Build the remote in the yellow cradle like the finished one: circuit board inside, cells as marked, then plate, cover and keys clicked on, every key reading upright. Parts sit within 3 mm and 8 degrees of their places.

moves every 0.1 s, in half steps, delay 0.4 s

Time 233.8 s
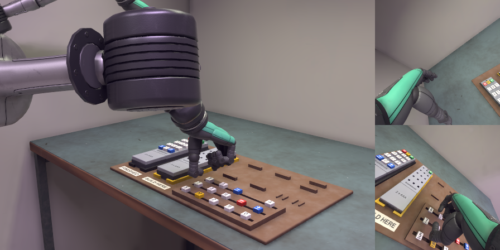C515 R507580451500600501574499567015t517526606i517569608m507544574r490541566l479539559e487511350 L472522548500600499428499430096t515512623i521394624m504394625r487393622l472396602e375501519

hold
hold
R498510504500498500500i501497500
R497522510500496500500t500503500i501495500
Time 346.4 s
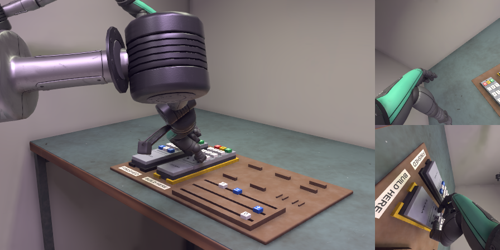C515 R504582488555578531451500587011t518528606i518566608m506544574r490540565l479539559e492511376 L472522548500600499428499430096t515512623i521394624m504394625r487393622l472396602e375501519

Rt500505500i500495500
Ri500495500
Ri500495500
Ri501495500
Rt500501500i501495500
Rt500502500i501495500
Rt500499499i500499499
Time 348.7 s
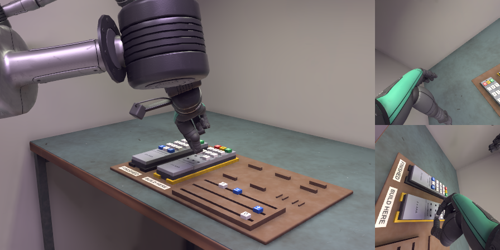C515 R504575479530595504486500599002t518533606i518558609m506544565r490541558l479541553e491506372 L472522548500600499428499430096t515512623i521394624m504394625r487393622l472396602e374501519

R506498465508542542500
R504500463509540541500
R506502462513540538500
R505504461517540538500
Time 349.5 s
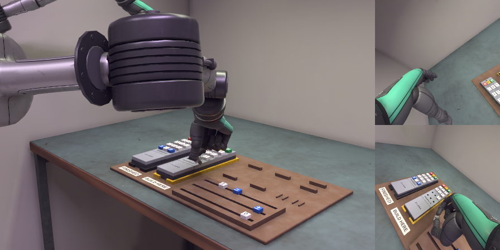C515 R504575465474596513544500590003t518533606i518558609m506545564r490542558l479541553e489512354 L472522548500600499428499430096t515512623i521394624m504394625r487393622l472396602e374501519

R500530487518524519500
R499520496510514510500
hold
hold
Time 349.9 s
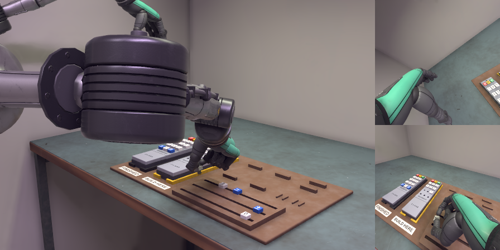C515 R504579458459583538568500573003t518533606i518558609m506545564r490542558l479541553e485516343 L472522548500600499428499430096t515512623i521394624m504394625r487393622l472396602e374501519

hold
R499500498
R498504501
hold
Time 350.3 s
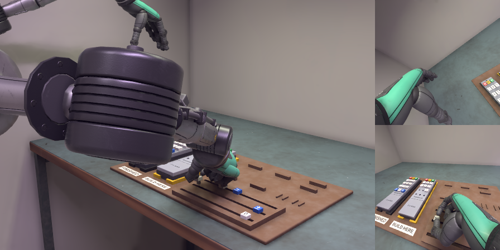C515 R504582458458578546574500567003t518533606i518558609m506545564r490542558l479541553e484518342 L472522548500600499428499430096t515512623i521394624m504394625r487393622l472396602e374501519

hold
hold
hold
R499500498
R499502498
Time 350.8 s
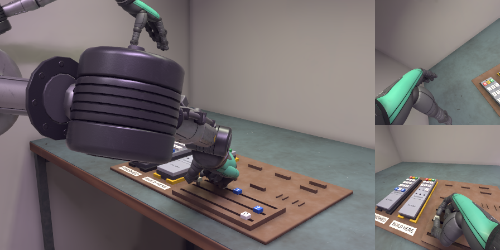C515 R504583458458578546574500567003t518533606i518558609m506545564r490542558l479541553e484518342 L472522548500600499428499430096t515512623i521394624m504394625r487393622l472396602e374501519

hold
R500502500
R500502500
R500502500
R500502500
R500502500
R499502498
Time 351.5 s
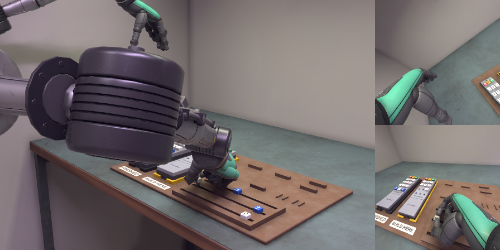C515 R504584458458578546574500567003t518533606i518558609m506545564r490542558l479541553e484518342 L472522548500600499428499430096t515512623i521394624m504394625r487393622l472396602e374501519

R499502498
R499502498
R500498500
hold
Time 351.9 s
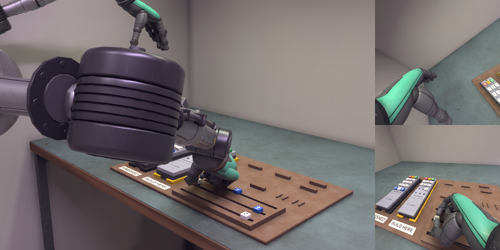C515 R504584458458578546574500567003t518533606i518558609m506545564r490542558l479541553e484518343 L472522548500600499428499430096t515512623i521394624m504394625r487393622l472396602e374501519

hold
hold
hold
hold
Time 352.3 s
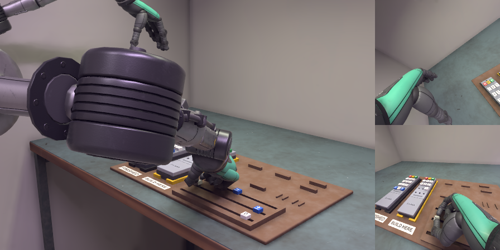C515 R504584458458578546574500567003t517534606i518558609m506545564r490542558l479541553e484518343 L472522548500600499428499430096t515512623i521394624m504394625r487393622l472396602e374501519

R499494498
R499490498t500502499i501494496
hold
R500496500
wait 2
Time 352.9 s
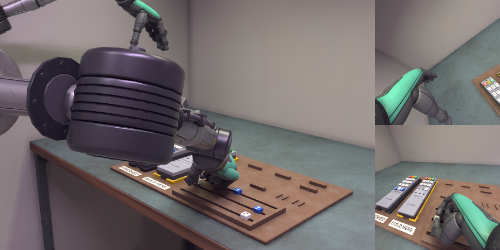C515 R504584458458578546574500567003t517534606i518558609m506545564r490542558l479541553e484518342 L472522548500600499428499430096t515512623i521394624m504394625r487393622l472396602e374501519

Ri501496499
hold
hold
R499502498t500504498
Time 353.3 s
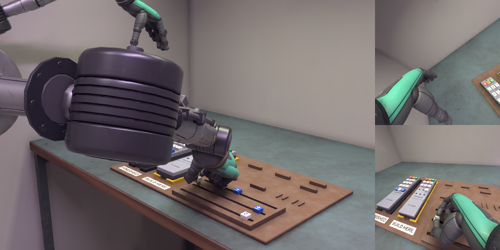C515 R504583458458578546574500567003t518533607i519557607m506545564r490542558l479541553e484518342 L472522548500600499428499430096t515512623i521394624m504394625r487393622l472396602e374501519

R497504500
hold
R500502500
R500502500
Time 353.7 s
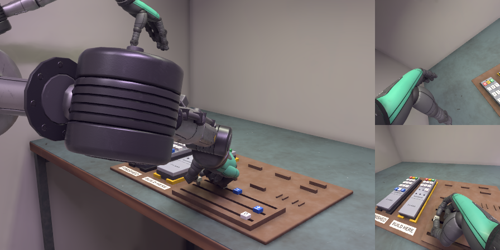C515 R504583458458578546574500567003t517533607i519557608m506545564r490542558l479541553e484518342 L472522548500600499428499430096t515512623i521394624m504394625r487393622l472396602e374501519

R500502500
R500502500
R500502500
R499502498
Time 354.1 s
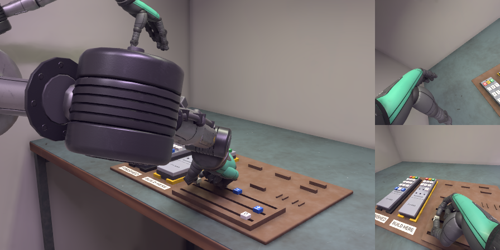C515 R504584458458578546574500567003t517533607i519557608m506545564r490542558l479541553e484518342 L472522548500600499428499430096t515512623i521394624m504394625r487393622l472396602e374501519

R499502498
R500502500t501504497
R500498500
hold
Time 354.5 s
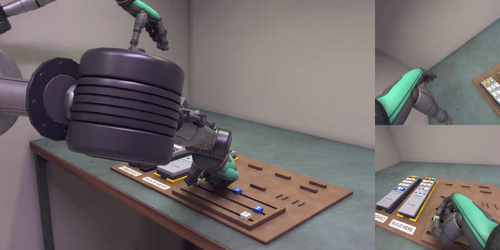C515 R504584458458578546574500567003t517533607i519557608m506545564r490542558l479541553e484518342 L472522548500600499428499430096t515512623i521394624m504394625r487393622l472396602e374501519

hold
hold
hold
hold
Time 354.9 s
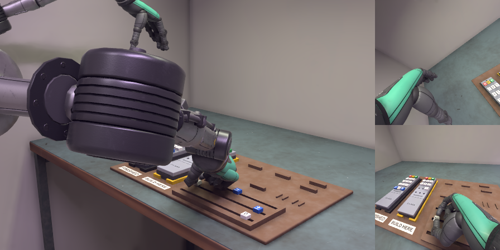C515 R504584458458578546574500567003t518533607i519557608m506545564r490542558l479541553e484518342 L472522548500600499428499430096t515512623i521394624m504394625r487393622l472396602e374501519

R499494498
R499488498
hold
hold
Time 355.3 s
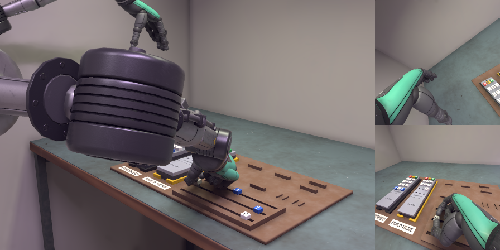C515 R504584458458578546574500567003t518533607i519557608m506545564r490542558l479541553e484518342 L472522548500600499428499430096t515512623i521394624m504394625r487393622l472396602e374501519

hold
R502500503
R504500505
hold
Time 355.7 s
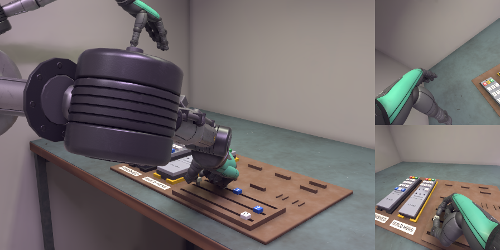C515 R504583457458578546574500567003t518533607i519558609m506545564r490542558l479541553e484518342 L472522548500600499428499430096t515512623i521394624m504394625r487393622l472396602e374501519

hold
hold
hold
R500502500
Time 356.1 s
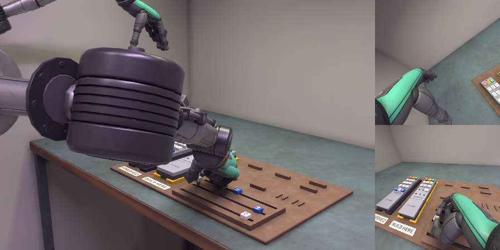C515 R504583458458578546574500567003t518533607i519558609m506545564r490542558l479541553e484518343 L472522548500600499428499430096t515512623i521394624m504394625r487393622l472396602e374501519

hold
R499502498
R499502498
hold
R500502500
R500502500
R500502500
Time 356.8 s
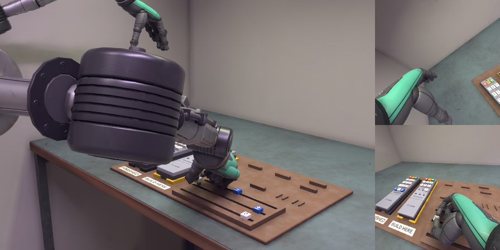C515 R504583458458578546574500567003t518533607i519558609m506545564r490542558l479541553e484518343 L472522548500600499428499430096t515512623i521394624m504394625r487393622l472396602e374501519

R500502500
R500502500
R500500500
R500498500
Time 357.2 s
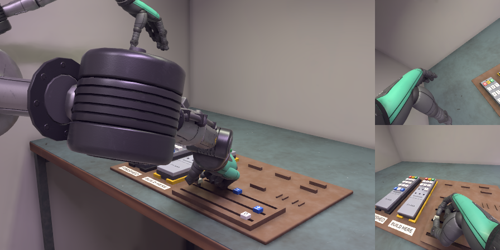C515 R504584458458578546574500567003t518533607i519558609m506545564r490542558l479541553e484518343 L472522548500600499428499430096t515512623i521394624m504394625r487393622l472396602e374501519

hold
hold
hold
hold
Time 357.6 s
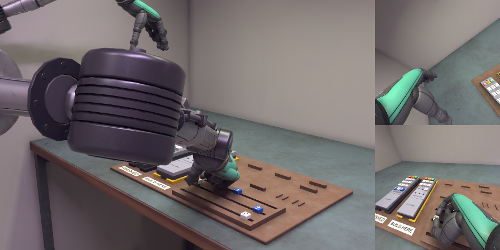C515 R504584458458578546574500567003t519533606i519558609m506545564r490542558l479541553e484518343 L472522548500600499428499430096t515512623i521394624m504394625r487393622l472396602e374501519

R500494500
R499490498
R497490500
hold
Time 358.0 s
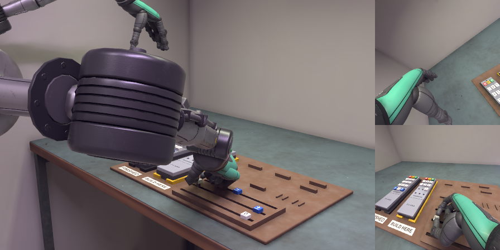C515 R504584458458578546574500567003t519533606i519558609m506545564r490542558l479541553e484518343 L472522548500600499428499430096t515512623i521394624m504394625r487393622l472396602e374501519

R500498500
hold
hold
R498500497
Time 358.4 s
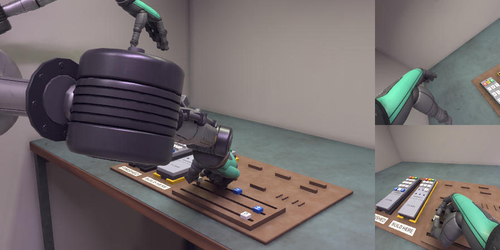C515 R504583458458578546574500567003t519533606i519558609m506545564r490542558l479541553e484518342 L472522548500600499428499430096t515512623i521394624m504394625r487393622l472396602e374501519

R496502495
hold
hold
hold
hold
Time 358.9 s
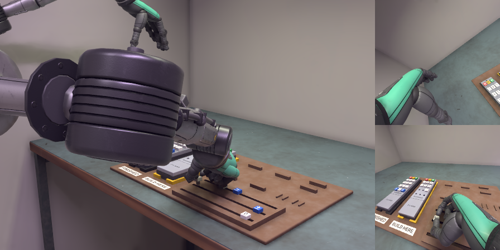C515 R504583457458578546574500567003t519533606i519558609m506545564r490542558l479541553e484518342 L472522548500600499428499430096t515512623i521394624m504394625r487393622l472396602e374501519

R499502498
hold
R499502498
R498502501
hold
R500502500
hold
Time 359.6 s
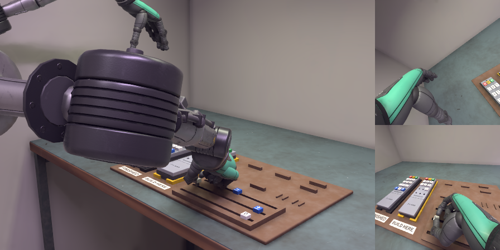C515 R503583457458578546574500567003t519533606i519558609m506545564r490542558l479541553e484518342 L472522548500600499428499430096t515512623i521394624m504394625r487393622l472396602e374501519

R500502500
R500504500
R500500500
hold
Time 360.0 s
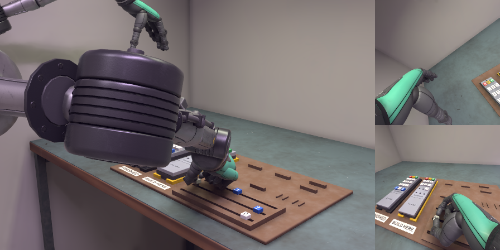C515 R503584457458578546574500567003t519533606i519558609m506545564r490542558l479541553e484518342 L472522548500600499428499430096t515512623i521394624m504394625r487393622l472396602e374501519

hold
hold
hold
hold
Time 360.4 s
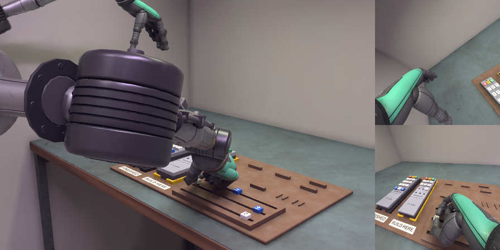C515 R504584457458578546574500567003t519533606i519558609m506545564r490542558l479541553e484518342 L472522548500600499428499430096t515512623i521394624m504394625r487393622l472396602e374501519

R499494498t499503499i501495497
R499490498
hold
hold
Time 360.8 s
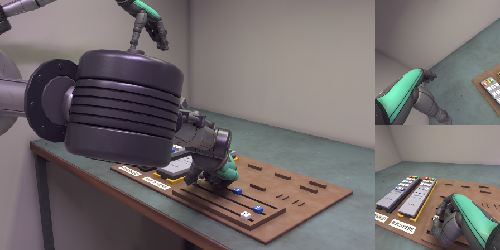C515 R504584457458578546574500567003t519533606i519558609m506545564r490542558l479541553e484518342 L472522548500600499428499430096t515512623i521394624m504394625r487393622l472396602e374501519

hold
R504500505
R506500508
hold
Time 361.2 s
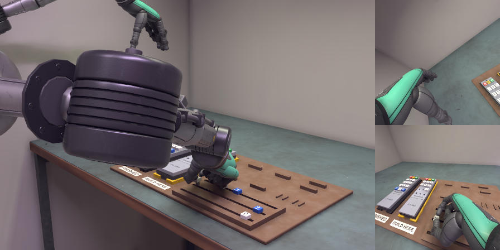C515 R503583457458578546574500567003t518533607i519557608m506545564r490542558l479541553e484518341 L472522548500600499428499430096t515512623i521394624m504394625r487393622l472396602e374501519

hold
hold
hold
R500500500
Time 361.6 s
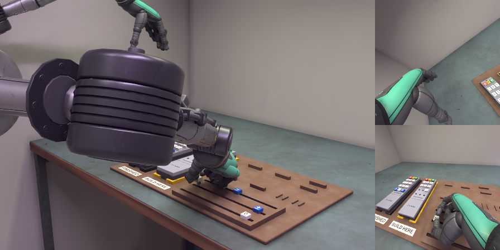C515 R504583458458578546574500567003t518533607i519557608m506545564r490542558l479541553e484518343 L472522548500600499428499430096t515512623i521394624m504394625r487393622l472396602e374501519

R500502500
R500504500
hold
R499502498
R499502498
hold
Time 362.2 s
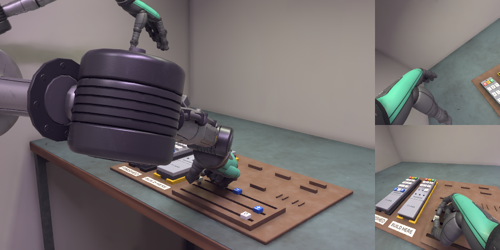C515 R504583458458578546574500567003t518533607i519557608m506545564r490542558l479541553e484518343 L472522548500600499428499430096t515512623i521394624m504394625r487393622l472396602e374501519

R500502500
hold
R500500500
hold
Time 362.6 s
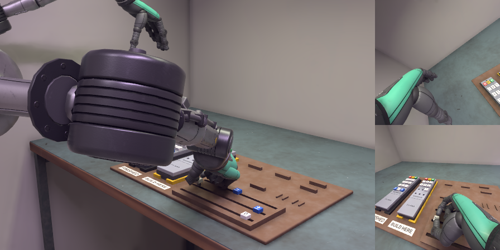C515 R504584458458578546574500567003t518533607i519557608m506545564r490542558l479541553e484518343 L472522548500600499428499430096t515512623i521394624m504394625r487393622l472396602e374501519

hold
hold
hold
hold
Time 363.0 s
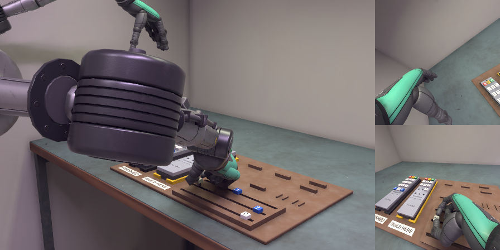C515 R504584458458578546574500567003t518533607i519557608m506545564r490542558l479541553e484518343 L472522548500600499428499430096t515512623i521394624m504394625r487393622l472396602e374501519

R500494500
R500490500
Rt501504497i500496498
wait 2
R495500497
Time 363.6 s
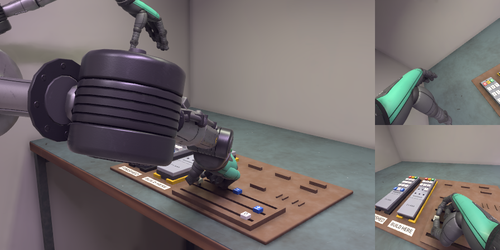C515 R504583458458578546574500567003t518533607i519557608m506545564r490542558l479541553e484518343 L472522548500600499428499430096t515512623i521394624m504394625r487393622l472396602e374501519

R489500493
R492500493
hold
hold
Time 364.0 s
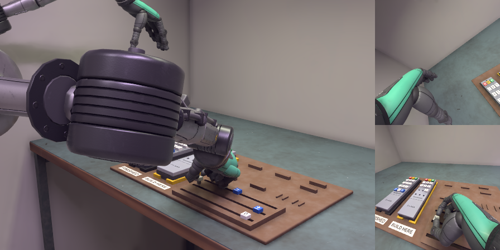C515 R504583458458578546574500567003t519533607i519558608m506545564r490542558l479541553e484518342 L472522548500600499428499430096t515512623i521394624m504394625r487393622l472396602e374501519

hold
hold
R499502498
R499504498
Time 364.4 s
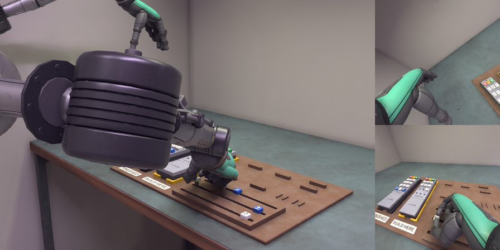C515 R503583457458578546574500567003t519533607i519558608m506545564r490542558l479541553e484518341 L472522548500600499428499430096t515512623i521394624m504394625r487393622l472396602e374501519

hold
R500502500
hold
R500502500
R500502500
R500502500
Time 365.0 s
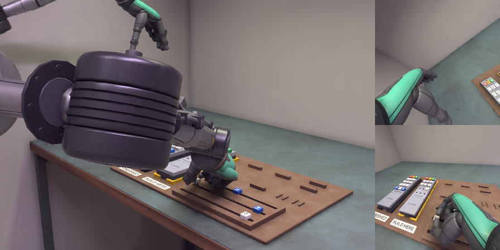C515 R503584457458578546574500567003t519533607i519558608m506545564r490542558l479541553e484518341 L472522548500600499428499430096t515512623i521394624m504394625r487393622l472396602e374501519

R500498500
hold
hold
Rt499503498
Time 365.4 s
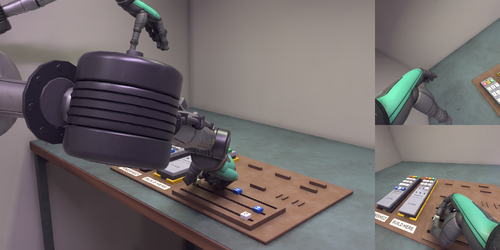C515 R503584457458578546574500567003t519533606i519558608m506545564r490542558l479541553e484519342 L472522548500600499428499430096t515512623i521394624m504394625r487393622l472396602e374501519

hold
hold
R500496500
R500492500
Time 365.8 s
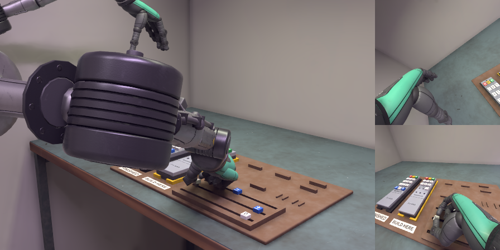C515 R503584457458578546574500567003t519533606i519558608m506545564r490542558l479541553e484519342 L472522548500600499428499430096t515512623i521394624m504394625r487393622l472396602e374501519

hold
R497496500
hold
hold
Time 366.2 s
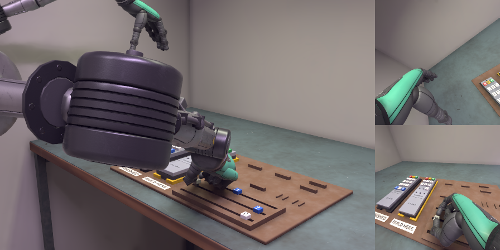C515 R503583457458578546574500567003t518533606i519558608m506545564r490542558l479541553e484518341 L472522548500600499428499430096t515512623i521394624m504394625r487393622l472396602e374501519

R507500505
R512500509
hold
hold
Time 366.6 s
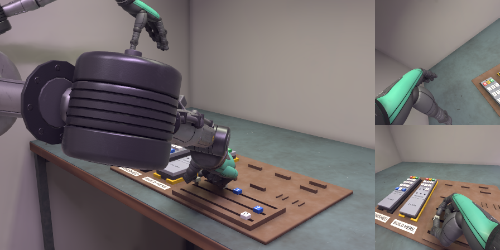C515 R503583457458578546574500567003t518533606i519558608m506545564r490542558l479541553e483518341 L472522548500600499428499430096t515512623i521394624m504394625r487393622l472396602e374501519

R500500500
hold
hold
R500500500
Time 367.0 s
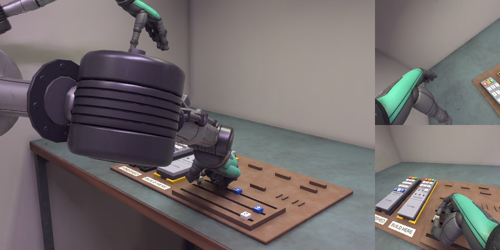C515 R505583458458578546574500567003t518533606i519558608m506545564r490542558l479541553e484518343 L472522548500600499428499430096t515512623i521394624m504394625r487393622l472396602e374501519

R500502500
hold
R499502498
R500502500
R500502500
R500502500
hold
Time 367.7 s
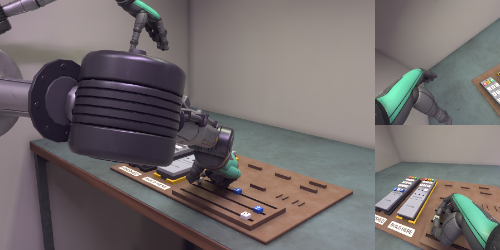C515 R505583458458578546574500567003t518533606i519558608m506545564r490542558l479541553e484518343 L472522548500600499428499430096t515512623i521394624m504394625r487393622l472396602e374501519

R500500500
hold
hold
hold
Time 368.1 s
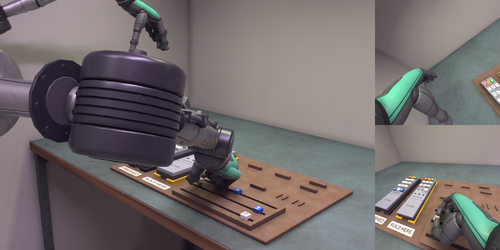C515 R505584458458578546574500567003t518533606i519558608m506545564r490542558l479541553e484519343 L472522548500600499428499430096t515512623i521394624m504394625r487393622l472396602e374501519

hold
Rt498503498i501495497
R499498498
R499496498
R500492500
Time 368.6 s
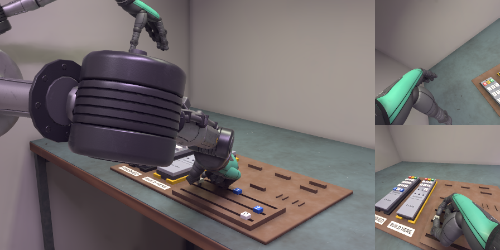C515 R505584458458578546574500567003t518533606i519558608m506545564r490542558l479541553e485519343 L472522548500600499428499430096t515512623i521394624m504394625r487393622l472396602e374501519

R498492501
R498494501
hold
hold
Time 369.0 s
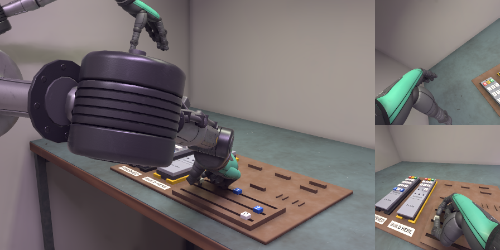C515 R505583458458578546574500567003t517534606i519558608m506545564r490542558l479541553e484518343 L472522548500600499428499430096t515512623i521394624m504394625r487393622l472396602e374501519

R498502497498510507500
R498502494496518511500
R498502494496516508500
hold
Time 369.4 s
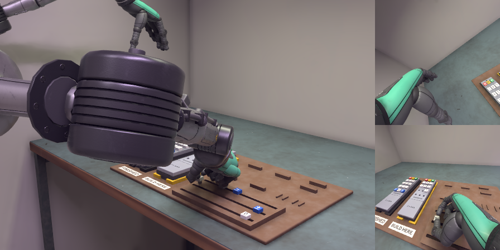C515 R505583458458578546574500567003t516534606i519558608m506545564r490542558l479541553e484518343 L472522548500600499428499430096t515512623i521394624m504394625r487393622l472396602e374501519

Rt501503499
hold
hold
R498500501
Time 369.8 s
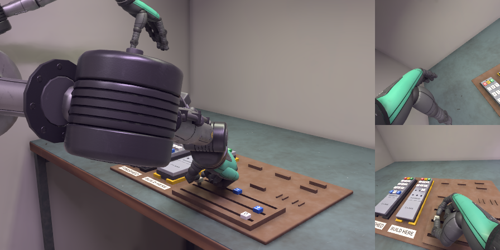C515 R504583458458577549580505560003t516534606i519558608m506545564r490542558l479541553e484518342 L472522548500600499428499430096t515512623i521394624m504394625r487393622l472396602e374501519

R498502501
R497504500
R499504498500500503500
hold
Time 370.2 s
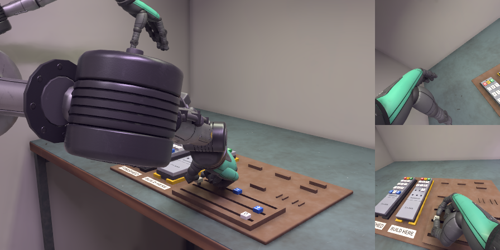C515 R504583458458577549580505560003t517533607i519557608m506545564r490542558l479541553e484518342 L472522548500600499428499430096t515512623i521394624m504394625r487393622l472396602e374501519

R500502500500500500500
R500504500
R500504500
R500504500
